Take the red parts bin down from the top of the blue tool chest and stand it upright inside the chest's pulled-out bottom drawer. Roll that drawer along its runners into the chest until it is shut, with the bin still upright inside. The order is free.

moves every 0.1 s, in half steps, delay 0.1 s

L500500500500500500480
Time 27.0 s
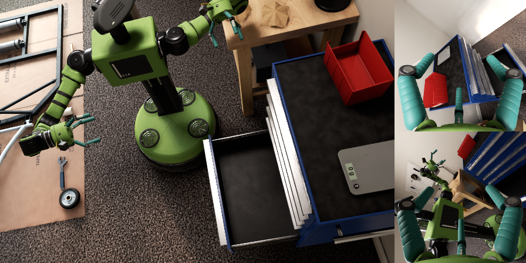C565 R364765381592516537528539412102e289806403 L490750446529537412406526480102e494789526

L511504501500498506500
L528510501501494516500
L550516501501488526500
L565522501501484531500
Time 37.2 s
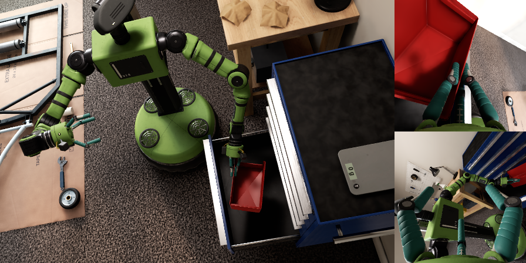C565 R364765381592517537528539412102e289806403 L477920374487553416445426461007e490829456

L503512497
hold
hold
hold
R500502500 L500500500
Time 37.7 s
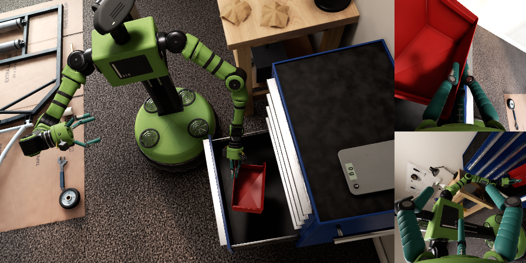C565 R364765381592517537528539412102e289806403 L477922373489553416446426460007e488830455

R499508501 L500506500
R499516501e500516500 L500514500497500497500e499516499
R499528501e500528500 L500526500e501528499
R500538500e501540499 L500536500e503538500
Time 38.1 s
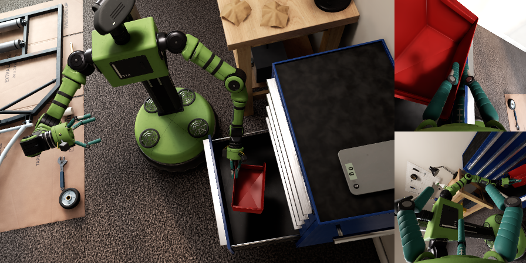C565 R364768381592517537528539412102e289809403 L477925374489553416445426460007e488833455

R500546500e500546500 L501544499e500546500
R500554500e499552501 L503552500e496554498
R499560501e497558503 L500560500e493560498
R499560501e499556501 L500558500e494558500
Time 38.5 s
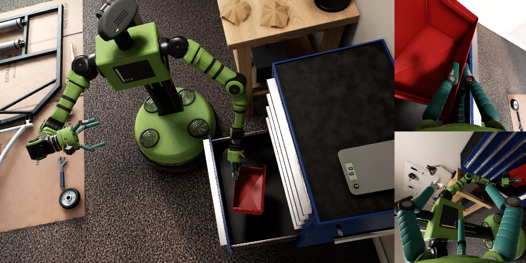C565 R364776381592517537528539412102e289815403 L477933373489553416445426460007e488840455

R499554501e500552500 L500552500e499554501
R500548500e500548500 L503546500e501548501
R499546501e501548499 L501546501e501548501
R499548501e500550500 L500546500e501548501
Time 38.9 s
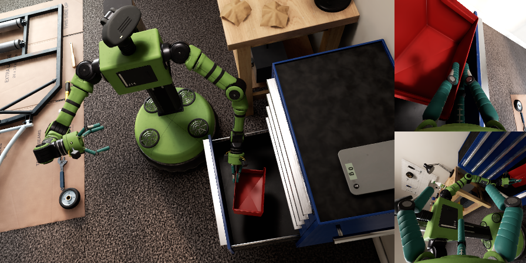C565 R364787381592516537528539412102e289826404 L477943374489553416445426460007e487850454

R499550501e500552500 L500548500e501550501
R500552500e500552500 L500548500e501552501
R500552500e500552500 L500550500e499552501
R500548500e500548500 L500546500e501550501
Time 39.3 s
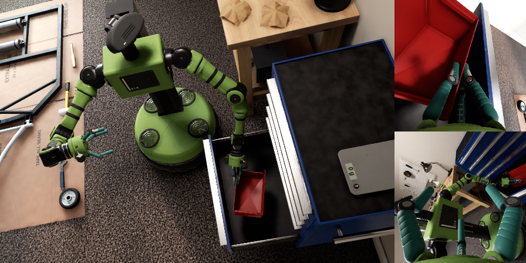C565 R364796381592516537528539412102e289835404 L477953373489553416445426460007e487860454

R499548501e500548500 L500546500e501550501
R499548501e500548500 L501546499e501550501
R499550501e500550500 L500548500e500550500
R500552500e500552500 L500552500e497552500
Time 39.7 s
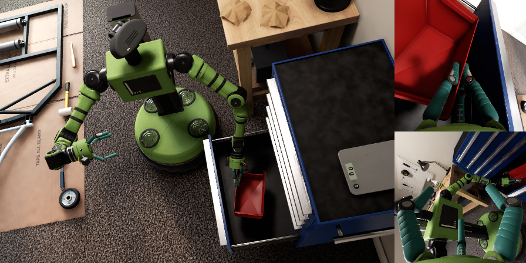C565 R364807381592516537528539412102e289847404 L477963373489553416445426460007e487871454

R500550500e500550500 L500548500e499550501
R500548500e501548499 L501546501e500548503
R500546503e500546500 L501544501e501546501
R500546503e500546500 L501544501e501546501
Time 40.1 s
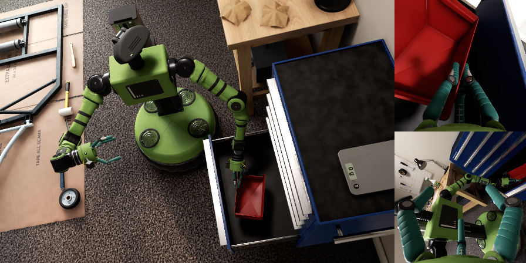C565 R364816381592516537528539412102e289856404 L477973374489553416445426460007e487881454

R499546501e500546500 L501544499e501546501
R500546500e501548499 L501546499e501548501
R500544500e501546499 L500544500e503548503
R500538500e503542497 L500536500e507542505
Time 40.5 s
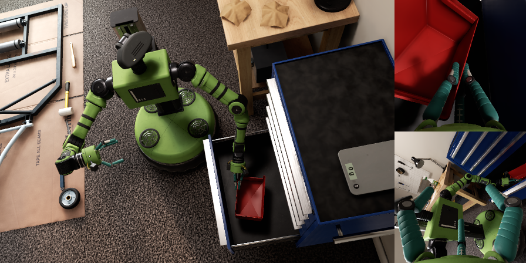C565 R364824381592516537528539412102e289863404 L477981373489553416445426460007e487887454

R499528501e503532497 L500526500e508530506
R499518501e501522499 L500516500e504520502
Le500510500
hold
